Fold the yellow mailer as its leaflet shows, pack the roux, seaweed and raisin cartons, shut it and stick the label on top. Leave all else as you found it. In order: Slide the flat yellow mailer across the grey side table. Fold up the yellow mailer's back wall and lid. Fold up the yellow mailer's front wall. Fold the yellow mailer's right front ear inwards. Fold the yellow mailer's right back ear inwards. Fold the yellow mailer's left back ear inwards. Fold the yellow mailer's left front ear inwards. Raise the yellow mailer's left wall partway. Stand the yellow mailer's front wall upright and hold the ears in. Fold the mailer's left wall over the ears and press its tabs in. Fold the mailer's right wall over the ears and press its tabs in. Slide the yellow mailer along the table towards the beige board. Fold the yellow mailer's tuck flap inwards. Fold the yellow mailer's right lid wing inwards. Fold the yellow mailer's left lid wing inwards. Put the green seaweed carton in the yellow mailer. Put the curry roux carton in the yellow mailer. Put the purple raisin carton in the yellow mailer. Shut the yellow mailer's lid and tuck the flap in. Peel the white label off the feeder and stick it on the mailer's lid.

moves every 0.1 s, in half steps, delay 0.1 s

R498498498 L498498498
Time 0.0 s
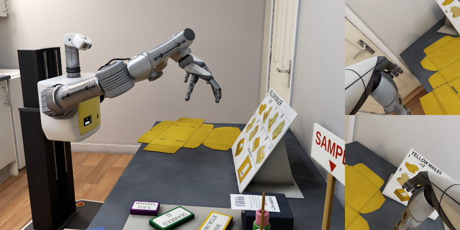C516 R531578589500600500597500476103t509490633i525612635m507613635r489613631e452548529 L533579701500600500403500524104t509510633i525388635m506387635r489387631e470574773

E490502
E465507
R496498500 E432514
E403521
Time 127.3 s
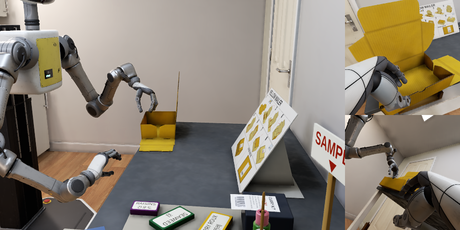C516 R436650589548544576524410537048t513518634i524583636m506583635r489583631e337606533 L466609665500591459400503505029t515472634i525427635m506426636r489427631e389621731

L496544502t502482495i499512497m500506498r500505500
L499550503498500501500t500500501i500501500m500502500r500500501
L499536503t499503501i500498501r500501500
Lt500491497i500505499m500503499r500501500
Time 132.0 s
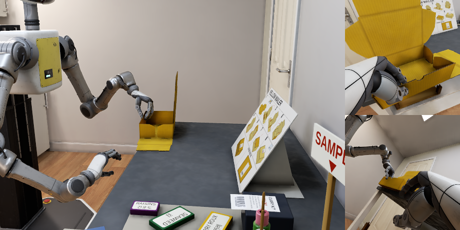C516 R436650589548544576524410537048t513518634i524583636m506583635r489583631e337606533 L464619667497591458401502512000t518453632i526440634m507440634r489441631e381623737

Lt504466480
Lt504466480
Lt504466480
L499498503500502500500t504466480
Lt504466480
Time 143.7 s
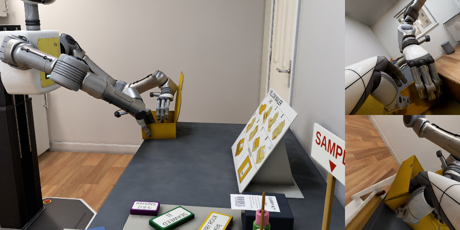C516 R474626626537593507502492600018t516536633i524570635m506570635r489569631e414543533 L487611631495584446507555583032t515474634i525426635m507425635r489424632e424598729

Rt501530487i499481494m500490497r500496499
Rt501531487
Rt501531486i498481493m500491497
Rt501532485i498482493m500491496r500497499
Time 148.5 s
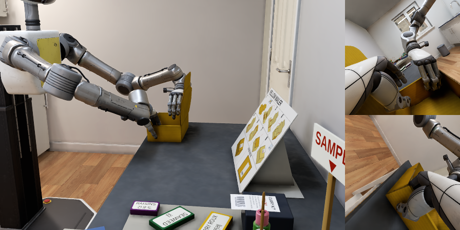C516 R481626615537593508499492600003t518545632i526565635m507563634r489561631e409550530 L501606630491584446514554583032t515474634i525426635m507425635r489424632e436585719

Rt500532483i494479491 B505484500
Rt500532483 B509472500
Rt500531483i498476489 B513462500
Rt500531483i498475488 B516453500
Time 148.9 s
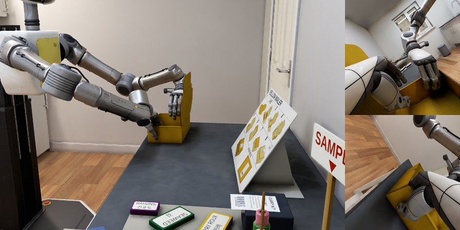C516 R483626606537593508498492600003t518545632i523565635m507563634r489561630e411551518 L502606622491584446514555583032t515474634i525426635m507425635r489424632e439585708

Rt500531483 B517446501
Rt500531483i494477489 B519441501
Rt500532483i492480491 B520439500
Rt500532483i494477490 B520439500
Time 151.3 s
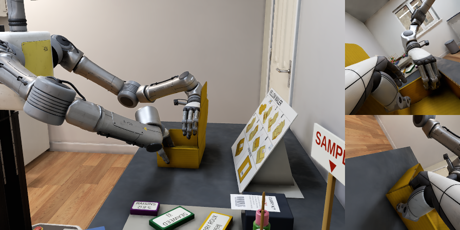C516 R496626543537593507501492600003t518544632i523564635m506563634r488561631e424549459 L515606560494587450508550586036t514475634i525423635m507423635r489422632e449586652

R508500503496514500500t500500499i500501500m501500500r500499499 L499494522524468500500t500501500i500499500m500499500r500499500
R511498504496514500500t500500499m501500500r500499499 L498494521522468501500t499504500i500496500m500495500r500496500
R510498502496514500500t500502499 L498496521522470501500t500501500i500499500m500499500r500499500
R508492503496514502500t500502499 L497500519523468503500t499504500i500496500m500496500r500496500
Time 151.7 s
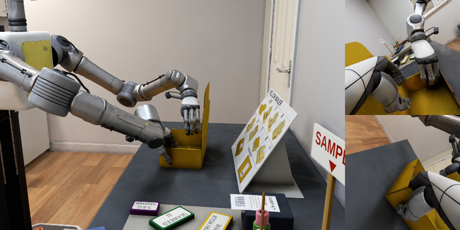C516 R498626543537593502510494599006t517542632i522565635m507564635r488563631e426545460 L515605565503593464489536593040t514477634i525421636m507421636r489421632e447587658

R508484503496512506500t500500499i500503500m500502499r500501499 L495504513521468504500t500501500i500499500m500499500r500499500
R506470504498508514500t499494500i500508500m500507499r500506499 L488508508518466505500t499504500i500496500m500496500r500496500
R505456502498506525500t499494501i501505501m499505500 L485512505517466508500t500501500i500499500m500499500r500499500
R505444502501504532500t498490502i501506501m500506501r501509500 L484516503515466509500t499504500i500496500m500496500r500496500
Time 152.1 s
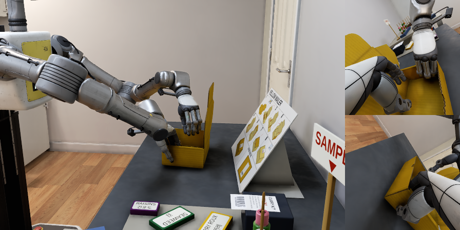C516 R500622544529596496519498598014t517538632i523570635m507568634r488566630e431535464 L514607569506598482462519590047t513481634i525417636m507417636r489417632e445589660

R505438502505502535500i502504500m500504501r501506501 L484518503515466509500t500501500i500499500m500500499r500499500
R505440496511504530500t499491501i501507500m500507501r500507501 L484518503515466509500t499504500i500496500m500497500r500496500
R506444489516508521500t499497501i501503500m500502501r500501501 L486518502514468507500t500501500i500499500m500499500r500499500
R504452479522514510500t499495500i500504500m500504500r500503500 L487524501513474505500t499504500i500496500m500496500r500496500
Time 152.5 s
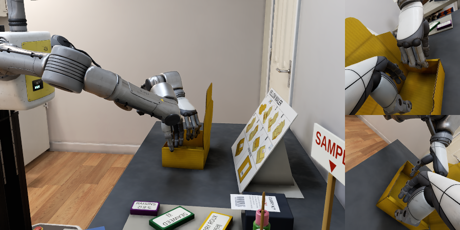C516 R500609543506600502522497597031t515528634i524576635m507575635r489575631e432532465 L511611570502600494439506579053t513484634i525414636m507415635r489414632e443593656

R505458472526520499500t500498500m500501500 L492530501511482504500t500501500i500499500m500499500r500499500
R502464466529522491500t499496500i500503500m500503500r500504500 L494536501505492502500t499504500i500496500m500496500r500496500
R501466464530520489500t500498500i500501500r500502500 L496542500t500501500i500499500m500499500r500499500
R500468465531518486500t500497500m500502500r500502500 L499546503500500500500t499504500i500496500m500496500r500496500
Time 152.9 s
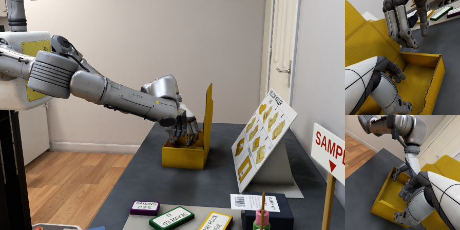C516 R501600538509598520535478591037t514525634i524579635m507577635r489578631e421537454 L510619570500600500430500572059t513486634i525411636m507412635r488411632e441596654

R498472466532516483500m500502500r500502500 L499544503t499506500i500494500m500494500r500494500
R498474466533516481500 L499538503t498510500i500491500m500491500r500491500
R500472465533516481500t500499500 L498530501i500492500m500492500r500492500
R498472466531516482500m500501500r500501500 L498524501
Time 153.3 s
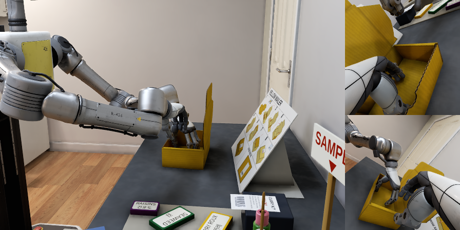C516 R502593531523588541541453578040t514523634i524579635m507579635r489580631e408551446 L510628570500600500430500572074t511494634i525404636m507404635r488403632e438599654

R498474466531516482500t500499500i500501500r500501500 L498522501t500502500
R504476470530516489500t500499500 L497520503m500497501
R512478473530516498500t500499500m500501500r500501500 Lt500501500
R524480480528514509500t500499500 Lm500496501
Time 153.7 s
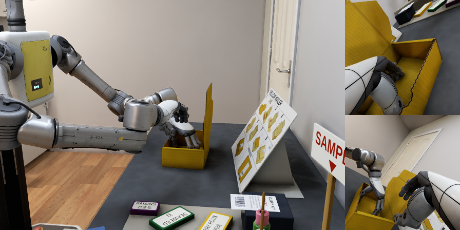C516 R503587524537574556544433560042t514522634i524580635m507580635r489581631e398564444 L510629570501600500430501572079t511497634i525401636m507403635r488400632e438599654

R531482486526512519500t500498500i500501500m500501500r500501500
R534478489526512523500 Lt500501500i499499500m500495501
R533478490525512526500i500501500m500501500r500501500 Lm500494501
R533478490526510528500
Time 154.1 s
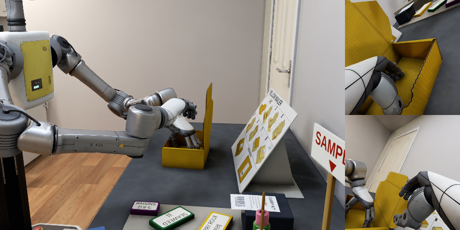C516 R509582521532567567558430541044t514520634i524581635m507581635r489582631e400565446 L510629570501600500430501572079t511497634i525401636m507403635r488400632e438599654

R534478489526510528500t500499500i500501500m500501500r500501500 Lt500502499i499498499m500493501
R535480491526510528500r500501500
R533480490524512529500t500499500i500501500m500501500r500501500 Lt500502500m500492502
R533478490523512527500r500501500 Li501500500
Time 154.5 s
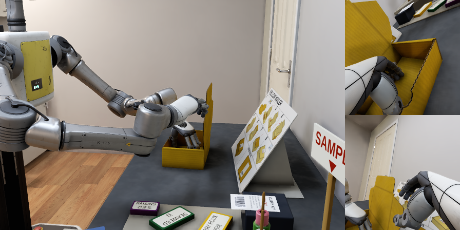C516 R516577519523558578575438524046t513519634i524582635m507582635r489583631e405561448 L510629570501600500430501572080t511498633i524399635m507403634r488400632e438599654

R531480490522510525500 Lm499491502
R520486495516506517500 Li501501501m499490502
hold
R501498502 Lm499489501
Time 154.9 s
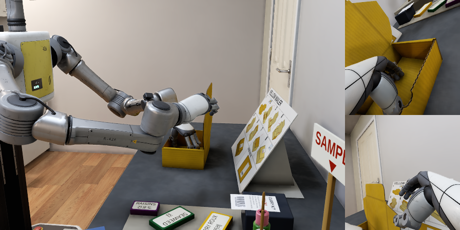C516 R521574517520550584585448511047t513519634i524582635m507583635r489583631e408559449 L510629570501600500431501572080t511497634i525400635m506403635r488400632e438599654

R501500502 Lm499488501
R502500505
R511500534 Lm500489501
R522500569500498500500 Lm500490501
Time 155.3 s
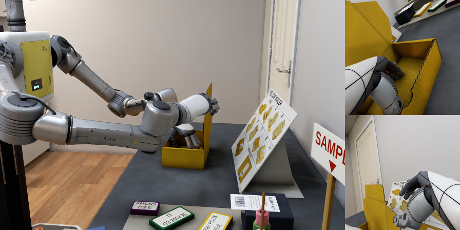C516 R522574517520550584585448511047t513519634i524582635m507583635r489583631e408559449 L510629570501600500431501572081t511497634i525400636m506400635r488400632e438599654

R531500587498496501500
R531498587
R524498577498500495500 Lm500494501
R519500566496500486500 Lt500502500
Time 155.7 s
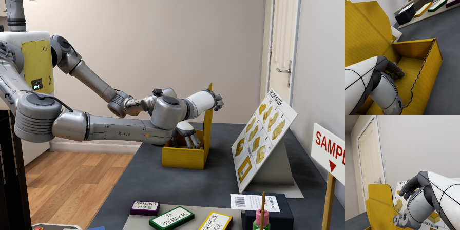C516 R528574536518551584585448513047t513519634i524582635m507583635r489583631e419562459 L510629570501600500430501572082t511497634i525400636m506397635r488400632e438599654

R514500551493502479500 Lm500495502
R508500536489504472500
R502502523490506467500 Lt500502500m500496502
R499502518489506466500 Lt500497500i500501500m500499500
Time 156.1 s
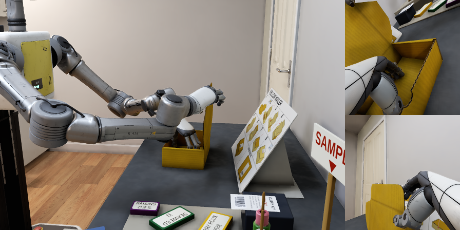C516 R531574545529552581574435515047t513519634i524582635m507583635r489583631e420571465 L510629570502600499430502572082t511498634i525400636m506398636r488400632e437599654

R498502514490506463500 Lt500490501i499505501m500502500
R496500511490504463500 Lt501483500i499508500m500505499
R492502506492502464500 Lt501483500m500506500
R491502504492502464500 Lt501484500
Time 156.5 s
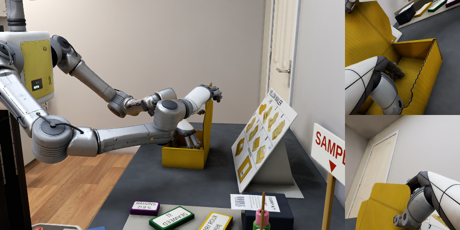C516 R531574547545548575555419519047t513519634i524582635m507583635r489583631e417584472 L510629570501600500430501572081t511497634i525402636m506398635r488400632e438599654

R489504505492500462500 Lt500489500i500505500
R489506505492500462500i501500500 Lt500494500i500502500
R488508503493498461500e491546548 Lt500497500i500501500m500502500
R490508502493498461500 Lt500498500i500499500
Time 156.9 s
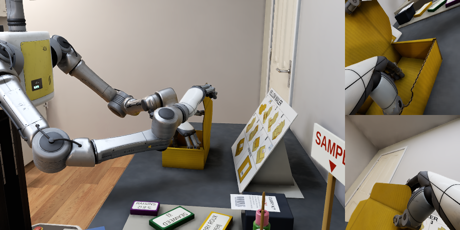C516 R528574548558538572531408524048t513519634i524583635m507583635r489583631e413594480 L510629570501600500430501572075t511494634i524404635m506401635r488400632e438599654

R491510504492496462500t500499500 Lt500499501m500501501
R491512504492496462500 Lt500500501m500500501
R491514504491494460500t500497501i501499501 Lt499501500i500498500
R491516504491492460500i501498501
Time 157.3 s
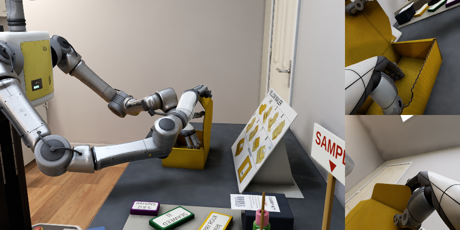C516 R526575548565525572504405530046t514521633i524584635m507583635r489583631e413599487 L510629570501600500430500572075t511494634i524404635m506401635r488400632e438599653

R493522503492492462500t499495501
R493528503491492465500t499494501i501497500 Li500497500
R495534502491494471500t499492501 Lt499502500
R498540501494496481500i501496499
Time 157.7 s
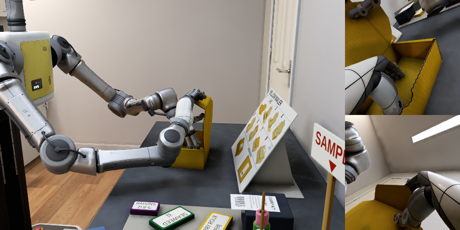C516 R524579549566512574478409535045t514523634i525586636m507583635r489583631e416599492 L510629570501600500430501572076t511494634i524403635m506401635r488400632e438599653

R501544502t498491500i501494499
R503542503499498503500t498490500i501492499
R503528501
Rt498490500i500491499
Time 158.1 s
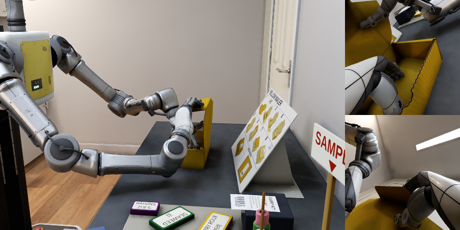C516 R524587549566510575473411536048t514520634i526586636m507584635r489583631e416600494 L510629570501600500430501572077t511495634i524402635m506401635r488400632e438599653

hold
Ri500492499
Ri500492499
Rt500501500i499495499r500498500
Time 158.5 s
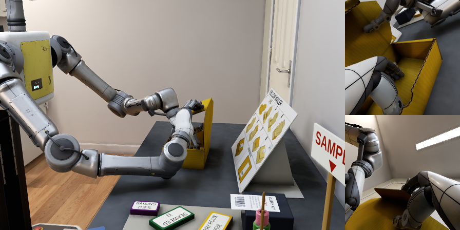C516 R524587549566510575473411536050t513517634i526584635m507584635r489583631e416600494 L510629570501600500430501572077t511495634i524402635m506401635r488400632e438599653

Rt500509499i499494499m500497499r500495500
Rt501515498i499492499m500495499
Rt501514498
Rt499494501i500499500m499500500r500503500
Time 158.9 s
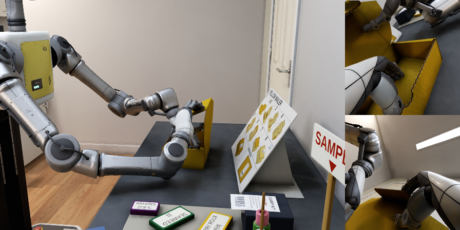C516 R524587549566510575473411536042t514525633i525584635m507583635r489581632e416600494 L510629570501600500430501572077t511495634i524402635m506401635r488400632e438599653

R502504499m500501500r500505500
Rm500501500
Rr500502500
Rr500499500
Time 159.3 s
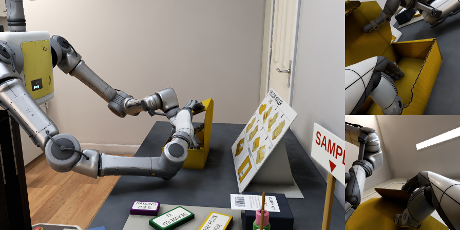C516 R524588549566510575473411536048t514520634i525586635m507585635r489585631e417600494 L510629570501600500430501572077t511495634i524402635m506402635r488400632e438599653

Rt500498500i500496500m500498500
R500496500
R500476500498500501500t500498500i500495500m500497500
R500460500499500503500t500498500i500495500
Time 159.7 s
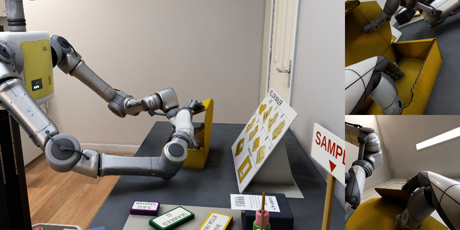C516 R524587549566511575473411536049t513519634i525585636m507584636r489584632e416600494 L510629570501600500430501572077t511495634i524402635m506402635r488400632e438599653

R499458494503502512500t500499500i500495500m500499500
R499462483507504521500t500501500m500501500
R497472469509506529500t500501500i499496499
R492480453510506531500
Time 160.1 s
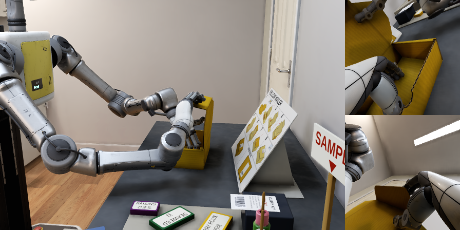C516 R524578546566516573484408534047t513518634i525581636m507583635r489583632e413599487 L510629570501600500430501572077t511495634i524402635m506402635r488400632e438599653

R487486433508504527500i500500499
R485492419505504522500i500503500
R486496414506502517500
R487502422507502516500
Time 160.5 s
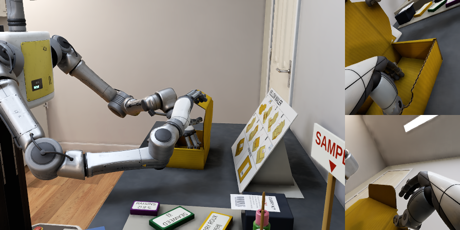C516 R522576533565524572502405530047t513519634i525580635m507583635r489583632e408598478 L510629570501600500430501572077t511495634i524402635m506402635r488400632e438599653

R495508445510502522500i500501501
R502512466512502527500
R508516483514500531500
R512516492517500532500
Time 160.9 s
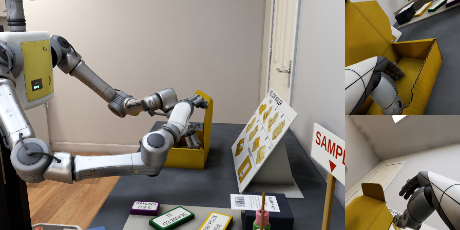C516 R521579519560530574521405522048t513519634i524583636m507583635r489583632e403595469 L510629570501600500430501572077t511495634i524402635m506402635r488400632e438599653

R515518493517502532500
R513518494517502532500m500499500
R513518494516502535500
R513518494516502535500
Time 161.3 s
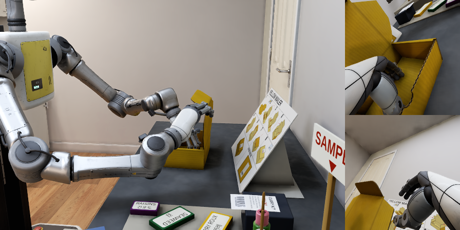C516 R523583518553534578544411509048t513519634i524583636m507583635r489583632e403593467 L510629570501600500430501572077t511495634i524402635m506402635r488400632e438599653

R513518494515502533500
R513518494517502532500t500501500r500499500
R513518494517502534500
R512518492516502535500
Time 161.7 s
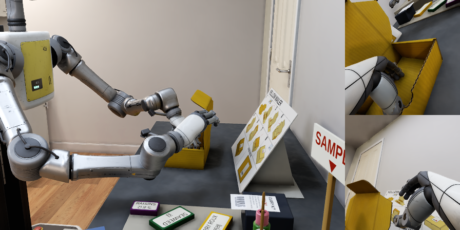C516 R526587516544536582565424498047t513519634i524583636m507582635r489583632e404590465 L510629570501600500430501572077t511495634i524402635m506402635r488400632e438599653

R512518492515502533500
R513518494515502533500i500499500
R513520494516502535500
R513518494517502534500
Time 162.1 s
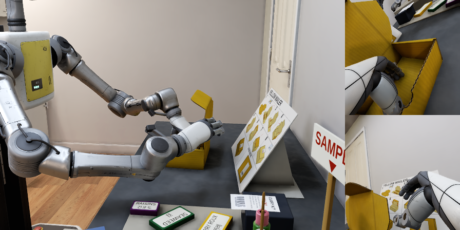C516 R528591515537536586580441490047t513519634i524583636m507582635r489583632e405586462 L510629570501600500430501572077t511495634i524402635m506402635r488400632e438599653

R512518492517500532500e517474494
R512520492515500533500e520472495
R513520494516502535500
R513518494516502535500
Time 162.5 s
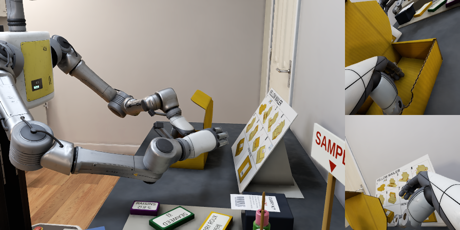C516 R531596513527532591593469483046t513519634i524582636m507582635r489583632e409578460 L510629570501600500430501572077t511495634i524402635m506402635r488400632e438599653

R514520496515500533500
R517518503513502529500
R522512519511502524500
R525508537506500517500
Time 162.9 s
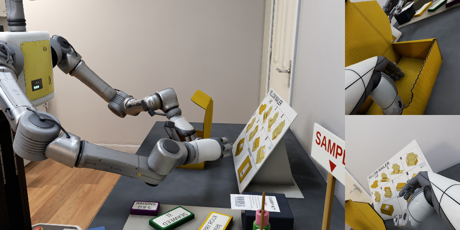C516 R534600513521527594598493480046t513519634i524582636m507582635r489583632e415572461 L510629570501600500430501572077t511495634i524402635m506402635r488400632e438599654

R526504558502500510500
R520502563
R510500537
R503498512
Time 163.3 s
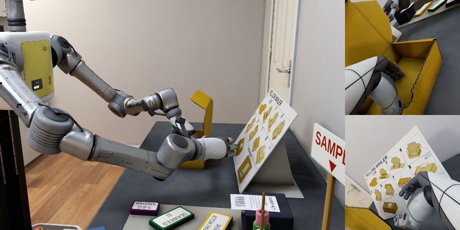C516 R539601524519526595598500480046t513519634i524582636m507582635r489583632e420572466 L510629570501600500430501572077t511495634i524402635m506402635r488400632e438599653

hold
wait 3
R501500502
hold
hold
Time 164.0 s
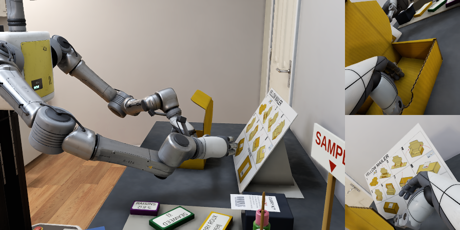C516 R539601524520526595598500480046t513519634i524582636m507582635r489583632e420572466 L510629570501600500430501572077t511495634i524402635m506402635r488400632e438599653

R478500510
R457500517
R450500520
R454498525t500498500i500502500m500501500r500501500
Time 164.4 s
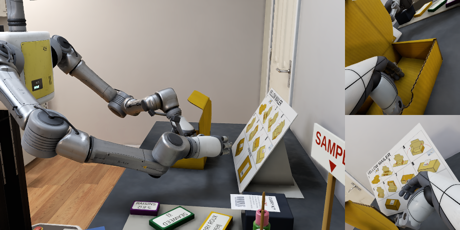C516 R532601526520526594598500479045t514521634i524582636m507582635r489583632e414574461 L510629570501600500430501572077t511495634i524402635m506402635r488400632e438599654

R462498528
R468498532i500501500
R480498533t499491501i500503500m500503500r500504500
R490498535t499492501i500500499m500501500r500501500
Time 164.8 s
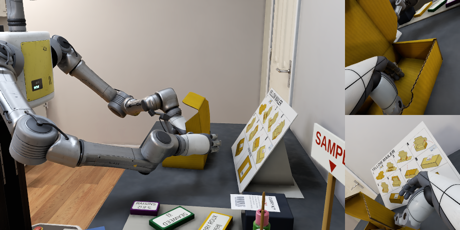C516 R525601532520526594598500479045t514522634i524584636m507584635r489584632e410577459 L510629570501600500430501572077t511495634i524402635m506402635r488400632e438599654

R497498541t498488501i500503500m500504500r500504500
R502498543t499491500i501500500m500500499r500499500
R508500542t499491500i500502500m500501500r500501500
R514502540t500501500i500498500m500498500r500498500
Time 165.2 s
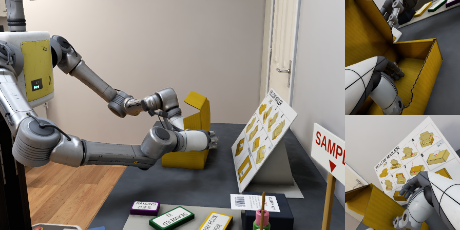C516 R525600539520526595598500480056t512513634i525585636m507586635r489586632e411578461 L510629570501600500430501572077t511495634i524402635m506402635r488400632e438599654

R514502535t501507499i500497499m500499500r500498500
R513500529t502521498i499491499m500496499r500495500
R510500522t502528495i499487498m500494499
R508502518t501517497i499493499m500496499
